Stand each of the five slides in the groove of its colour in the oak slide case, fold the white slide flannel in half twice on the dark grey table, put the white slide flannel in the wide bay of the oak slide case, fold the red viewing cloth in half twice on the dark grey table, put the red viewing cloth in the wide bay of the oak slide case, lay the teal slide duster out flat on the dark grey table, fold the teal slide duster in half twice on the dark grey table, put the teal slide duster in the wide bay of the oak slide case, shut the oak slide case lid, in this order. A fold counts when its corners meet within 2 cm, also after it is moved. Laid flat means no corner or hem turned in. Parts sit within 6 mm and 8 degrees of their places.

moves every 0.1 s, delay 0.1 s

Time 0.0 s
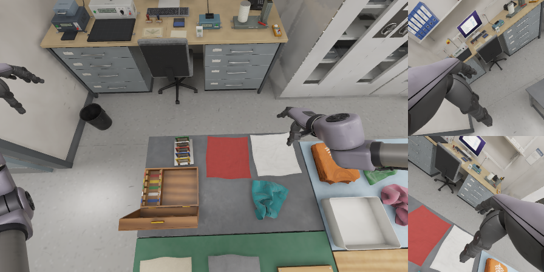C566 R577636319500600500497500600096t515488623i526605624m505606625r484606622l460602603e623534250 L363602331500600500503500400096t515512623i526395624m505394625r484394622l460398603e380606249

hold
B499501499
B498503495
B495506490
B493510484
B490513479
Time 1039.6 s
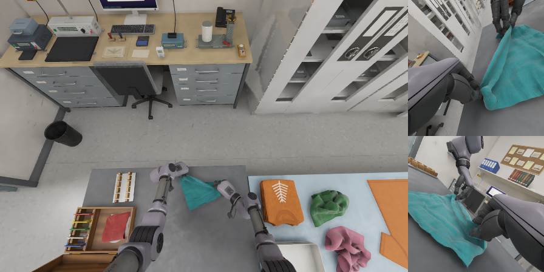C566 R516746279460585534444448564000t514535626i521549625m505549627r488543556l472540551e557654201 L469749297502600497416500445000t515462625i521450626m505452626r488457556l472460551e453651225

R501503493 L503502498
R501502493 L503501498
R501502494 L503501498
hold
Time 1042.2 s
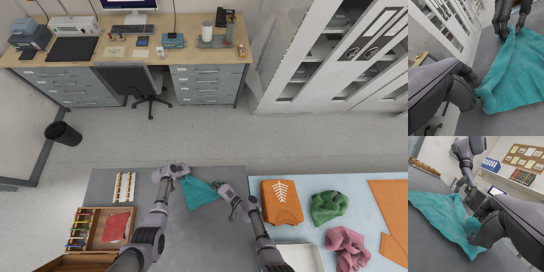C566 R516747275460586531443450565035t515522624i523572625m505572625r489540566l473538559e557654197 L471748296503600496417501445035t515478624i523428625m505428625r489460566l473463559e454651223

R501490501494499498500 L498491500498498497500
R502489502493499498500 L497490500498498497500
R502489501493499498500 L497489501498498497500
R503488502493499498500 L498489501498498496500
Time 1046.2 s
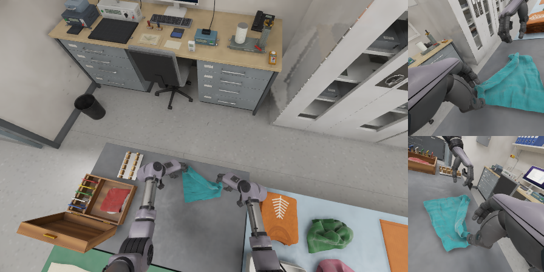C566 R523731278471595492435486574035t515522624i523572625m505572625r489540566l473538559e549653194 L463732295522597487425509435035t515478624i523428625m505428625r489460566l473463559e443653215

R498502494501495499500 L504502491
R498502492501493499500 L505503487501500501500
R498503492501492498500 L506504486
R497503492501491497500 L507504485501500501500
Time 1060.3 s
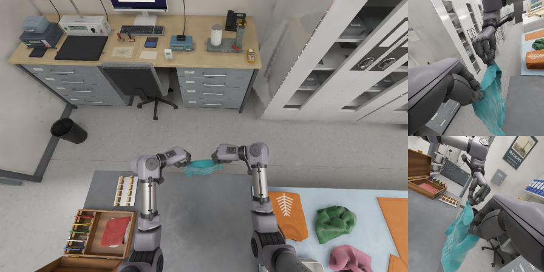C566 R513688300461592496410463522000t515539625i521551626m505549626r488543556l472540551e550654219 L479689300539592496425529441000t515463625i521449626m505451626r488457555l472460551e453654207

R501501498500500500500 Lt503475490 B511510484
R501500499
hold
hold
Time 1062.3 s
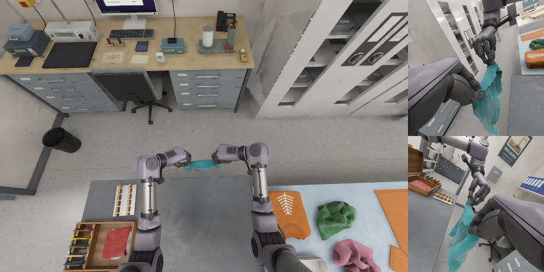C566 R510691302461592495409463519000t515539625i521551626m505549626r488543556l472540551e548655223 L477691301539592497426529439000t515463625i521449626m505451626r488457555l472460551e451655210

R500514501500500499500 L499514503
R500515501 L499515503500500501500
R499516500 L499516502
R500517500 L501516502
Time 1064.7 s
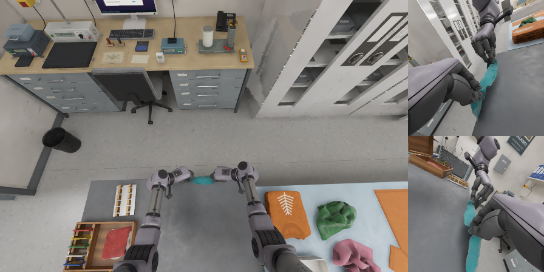C566 R511737286466594493408468521000t515539625i521551626m505549626r488543556l472540551e549655223 L477738287535594496423526442000t515463625i521449626m505451626r488457555l472460551e447656212

R502508475500500499500 L501508475
R501507476 L502507476500501501500
R500505477 L500505477
R501504478 L501504477
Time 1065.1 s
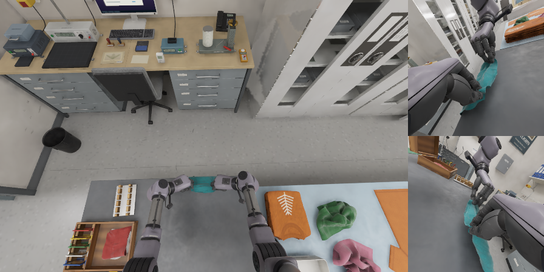C566 R511741275467594493407469521000t515539625i521551626m505549626r488543556l472540551e548656214 L477741277534594495422525443000t515463625i521449626m505451626r488457555l472460551e447656203

R501505477499501499500 L501505476
R500504477 L501505477499501500500
R500503477 L500503478
R501503477 L500503478500501501500
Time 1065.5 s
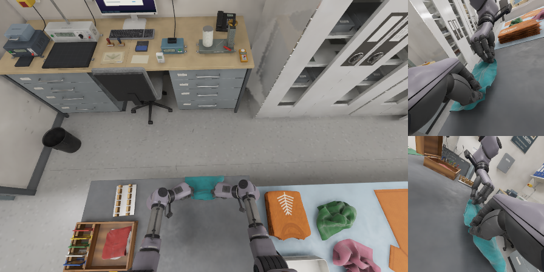C566 R512742266467594493407470523000t515539625i521551626m505549626r488543556l472540551e548656205 L478743267533594494422525443000t515463625i521449626m505451626r488457555l472460551e448655196

R501503478 L501503478
R501503479499500499500 L501503478
R500503479 L501503478
R500502479 L500503480500500501500
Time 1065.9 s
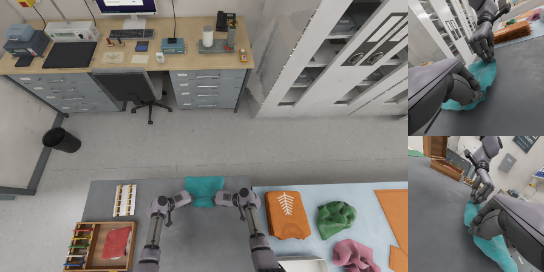C566 R512744256468594492407471523000t515539625i521551626m505549626r488543556l472540551e548655197 L478744257533594494421524443000t515463625i521449626m505451626r488457555l472460551e448654188

R500502480 L500502481
R501502481500500499500 L501502481
R500502482 L501502482500501500500
R500501483 L501501483
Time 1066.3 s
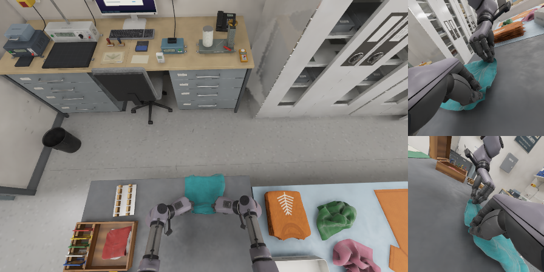C566 R512745248469595492407471523000t515539625i521551626m505549626r488543556l472540551e548654190 L478745249532595495421523444000t515463625i521449626m505451626r488457555l472460551e449652181

R500501484 L501501484
R500501485 L501501484500500501500
R500501486 L501501485
R501501486499500499500 L501501487
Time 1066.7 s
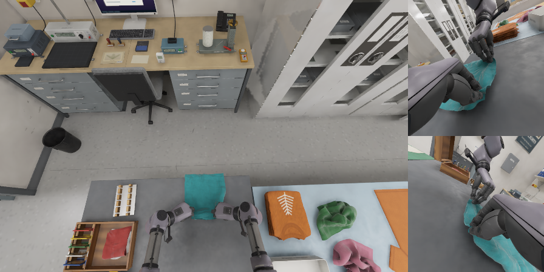C566 R512745241469595492407472523000t515539625i521551626m505549626r488543556l472540551e548652184 L479746242531595494420523444000t515463625i521449626m505451626r488457555l472460551e449651176

R500501488 L500501489500501500500
R500501493 L500500493
L500500498
hold
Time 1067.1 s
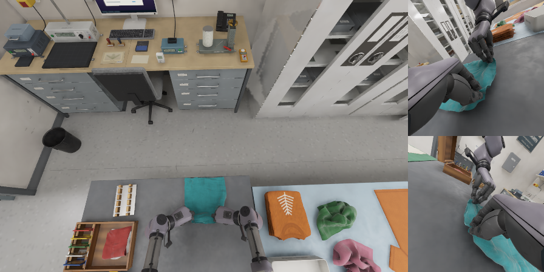C566 R512745237470595491407473523000t515539625i521551626m505549626r488543556l472540551e547651181 L479746238531595494420523445000t515463625i521449626m505451626r488457555l472460551e450650173

hold
R500502499500500499500 L500502499500500501500
R500504498500500498500 L500504498500500502500
R500505498500500497500 L500505497499499503500
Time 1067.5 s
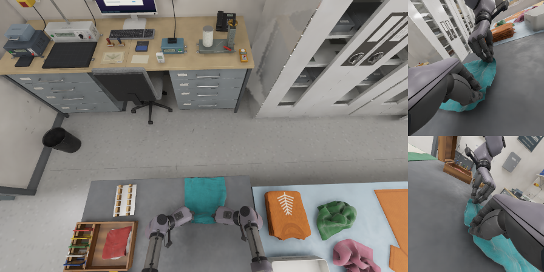C566 R513746237471595491406473523000t515539625i521551626m505549626r488543556l472540551e547651181 L479746238530595494420522445000t515463625i521449626m505451626r488457555l472460551e450650173

R501506498500501496500 L500505497499499503500
R501506497500501495500 L501506497500500503500
R500507497500500495500 L501507498500500504500
R500507498500500495500 L500507498500500504500
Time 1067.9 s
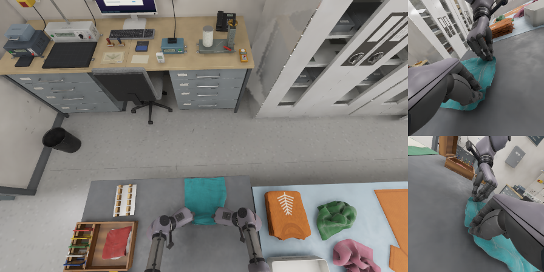C566 R513748236476597491405478524000t515539625i521551626m505549626r488543556l472540551e545651180 L479749237526596494419519444000t515463625i521449626m505451626r488457555l472460551e451649173

R500507499500500495500 L500507498500500504500
R500507498500500496500 L500507498500500504500
R500507499500500496500 L501506498500500503500
R500506499500500496500 L501505499500499503500
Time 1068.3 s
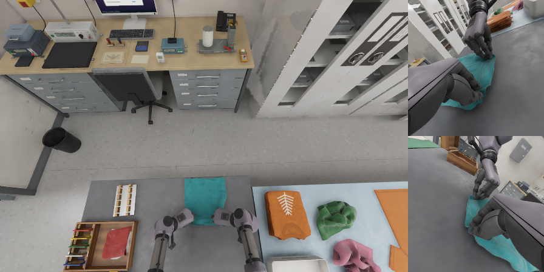C566 R513751235482598491404485524000t515539625i521551626m505549626r488543556l472540551e543651181 L479752236521598494418514444000t515463625i521449626m505451626r488457555l472460551e454649174

R499504499500500497500 L499504499
R500503499 L500503499
hold
hold
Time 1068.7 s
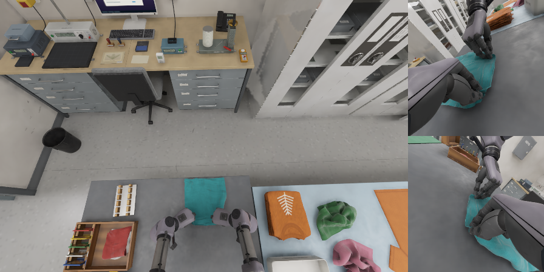C566 R513753235486599491404488524000t515539625i521551626m505548626r488543556l472540551e541651181 L479753236518598494419512443000t515463625i521449626m505451626r488457555l472460551e455649174

R502502498499500498500m500489493 L498502498499500502500t503476490
R504502498499500497500t501515493i500494497m500497496r500499502l500499502 L497502498498500503500t502484494i500506498m500505496r500501502l500501502
R505502498499500497500t500497498i501509500m500512499r500497506l501498505 L496503497498500503500t500502498i501488501m500490498r500501505l500501504
R505502498499500497500t500484500i502518500m500521500r500498506l500499505 L496503497498500502500t500514500i502481500m500481500r500504507l500501506
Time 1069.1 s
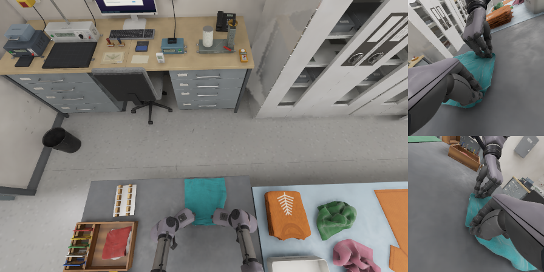C565 R514753234488599491403491524000t515540624i521553626m505551625r488542557l472539552e540650181 L479753235516598493418509443000t515463624i521448626m505448626r488458557l472461552e456649174

R505501498499500497500t500480501i502519499m500520500r500498507l500499505 L496501497498500502500t500518501i502481500m500484500r500503507l500500506
R504500499t500485501m500515500r500499505l500499504 L497500498t499519501i501488499m500482500r500501506l500501504
R504501498499501498500t499491501i500505500m500506500 L498501497499501501500t499515500m500492499l500501503
R504501498t500494500m500500501 L497501497499501502500t499511500m500498500
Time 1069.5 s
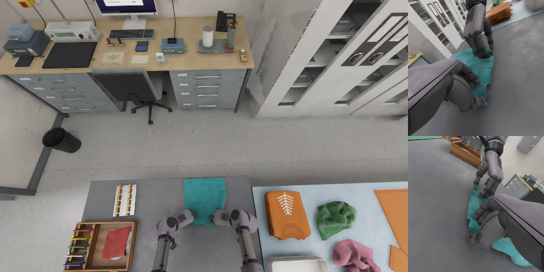C566 R516753234492599490403494524033t515524624i523571625m505573625r489540565l473538558e540650180 L477753235514599491418506443030t516475624i523429626m505430625r489461565l473461558e456649173

R503501498500500499500m500498500 L497501497499500501500r500499500
R505501498t500495500 L498501497t500501501i500501500m500499501
R505501498m500498500 L497501498t500490499i500505499m500502499r500500499l500500499
R505501498 L497501498500500500500t501481497i499508498m500506498r500500497l500500497
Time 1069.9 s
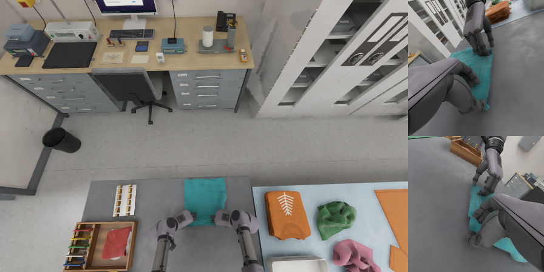C566 R518753233493599489403496524038t515520624i523573626m505573625r489540566l473537559e541650180 L476753233512599489418504443039t515482624i523428625m505426625r489460566l473462560e456648173

R503501499499500499500t499499501 Lt501477495i499510498m500509497
L500501499500500500500t500505502i500495501m500499501r500500501l500500501
Rt499500501m500499500 Lt499513503
Rt499501500 Lm500495502
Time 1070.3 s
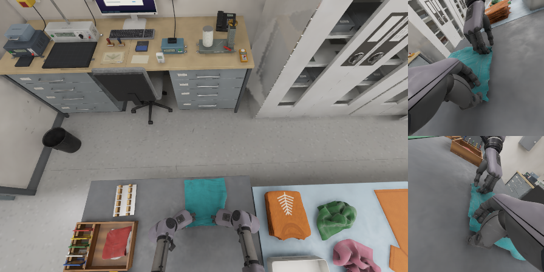C566 R518753233494599489403497524038t515519625i523573626m505572625r489540566l473537559e541650179 L475754233512599489418504443021t516468623i522432625m505432624r489460565l473462558e456648173

Lt499509501m500497501r500500501
Rt499501500 Lt499509501m500497501
R500500499500500501500 L500500499t499509501
R500498499501501503500t499502500 L500498499500499499500t499509501m500496501
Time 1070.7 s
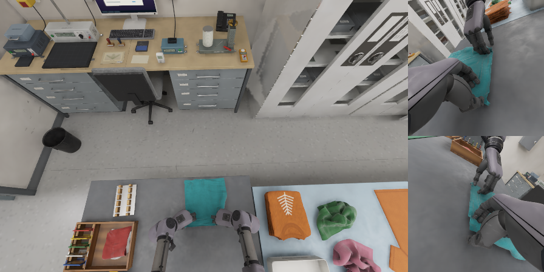C566 R519753233494599489403497525037t515520625i523573626m505572625r489540566l473537559e541650179 L475753233512599489418504443032t516475624i523428625m505429625r489460566l473462559e456648173

R501495500501502504500t500502499 L500495499500498497500t499507501
R501492500501503506500m500501500 L499492499501497495500t500502501m500499500
R501491500501504507500t501500500 L499491500501497494500t500497500m500501500
R500491501501504508500 L499491501501497494500t501495500m500502500
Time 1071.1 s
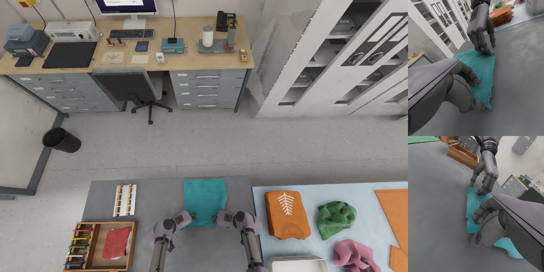C566 R519751233487599490404490528035t514522624i523573626m505572625r489540566l473537559e544650178 L475751233517598491420508440041t515483625i523428625m505426626r489460566l473462559e454648171

R500491502502504508500 L500490505502497494500
R498491505502504508500 L500491506502496494500
R498492505501504508500 L500492506501496494500
R497494507501504507500 L501494507501497494500
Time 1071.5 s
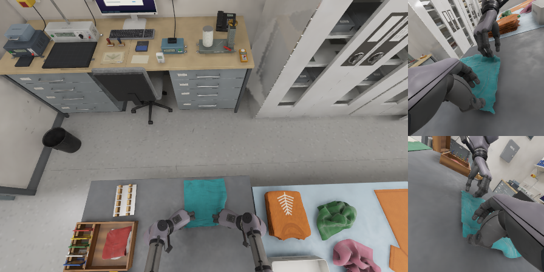C566 R518747234475597494408479533036t515521625i523573626m505572625r489540566l473537559e549649176 L475747235526596494424516437035t515478625i523428625m505428626r489460566l473462559e451648169

R498495506501503505500 L501496507501498496500
L500498503500499498500
L500499501
R499500500500500501500
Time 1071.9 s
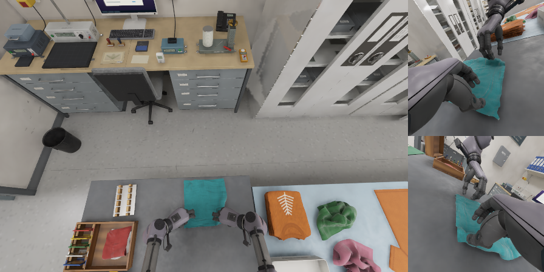C566 R517745236469595496411473536036t515521625i523573626m505572625r489540566l473537559e551650176 L476745237531595495427520435035t515478625i523428625m505428626r489460566l473462559e448648169

hold
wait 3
R501501500
R501501499 L501500499
hold
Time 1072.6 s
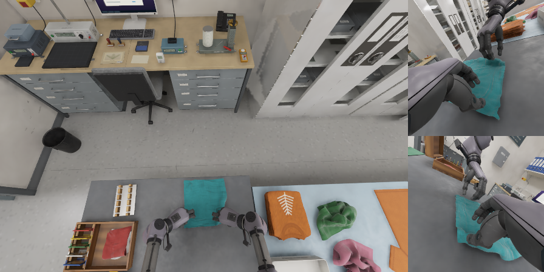C566 R517745236469595496411472536036t515521625i523573626m505572625r489540566l473537559e552650176 L476745237531595495427520435035t515478625i523428625m505428626r489460566l473462559e448648169

hold
hold
R497501501497503499500 L503503498
R495503500494506499500 L505505496
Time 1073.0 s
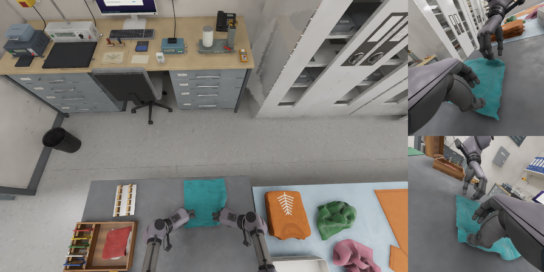C566 R517745236469595496411472536036t515521625i523573626m505572625r489540566l473537559e552650176 L476745237531595495427520435035t515478625i523428625m505428626r489460566l473462559e449648169

R494506499495505499500 L504508497
R495509497 L501510500
R497511498 L500511501
R498511498 L499510500
